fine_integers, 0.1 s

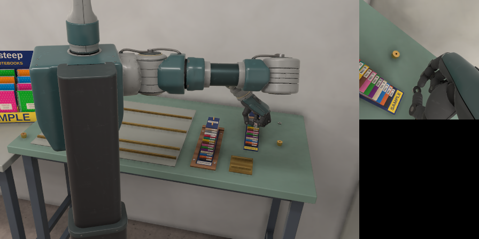R 232 -598 93, 1 0 -100, -45 -89 0, 3, tips 18 33 107, 19 58 108, 6 45 64, -10 42 58, -22 41 52. Base. Camera -854 7 768, 84 -24 -48, -25 -97 4
23193,-59775,9276,-30539,7286,-90,343,1764,3294,10663,1853,5817,10810,626,4457,6447,-1043,4171,5774,-2187,4138,5205,0,0,0

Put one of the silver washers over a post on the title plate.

25229,-57139,9216,-30516,7261,-86,20,1846,3638,10530,1923,5334,10618,628,4466,6450,-1061,4187,5765,-2152,4139,5188,8,17,-3
